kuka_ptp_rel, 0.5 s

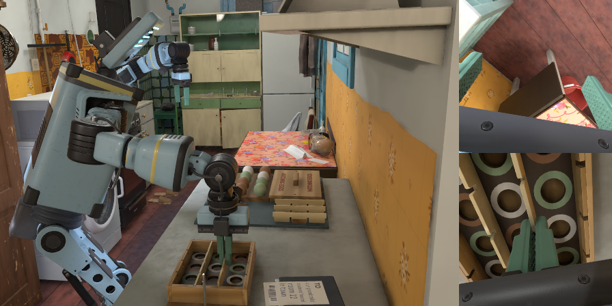R joints 104 112 -93 82 96 -77 91, 206 -754 55, 0 0 -100, 84 -54 1, 3. L joints 139 40 -86 107 114 -102 71, 430 168 295, 0 0 -100, 0 100 0, 110. Torso joints 426. Base. Camera -148 -1580 540, 40 88 -25, 91 -42 -3

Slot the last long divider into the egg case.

R: PTP_REL {A1 -0.22, A2 -0.35, A3 -1.95, A4 -0.18, A5 0.44, A6 2.12, A7 -0.08}
R: GRIP(0.0)
